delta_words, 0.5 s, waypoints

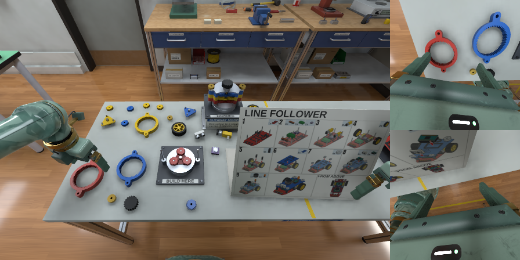R 496 451 153, 0 99 -11, 100 0 1, 110. L -341 476 258, 1 100 1, 97 0 -24, 110. Base. Head 0 50. Camera 567, 0 77 64, 100 0 0

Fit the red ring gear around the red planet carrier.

R right 0 tipaway 0 L left 45 down 42 near 5 ccw 9 B500500500 E499501
